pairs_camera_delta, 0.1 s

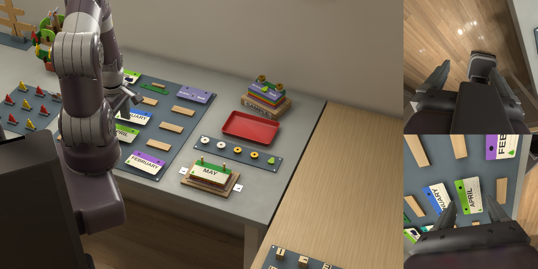R -238 -33 1776, 3 72 69, -42 63 -65, 68. L -783 -2 1689, 3 73 68, 94 -26 24, 94. Base. Camera 1235, -3 -73 -69

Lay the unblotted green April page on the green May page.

R: position x=+0 y=+2 z=+2 | L: position x=+0 y=+0 z=+0 rotation rx=+0.1 ry=+0.0 rz=+0.0 | base forward=+0 left=+0 turn_left=+0.0
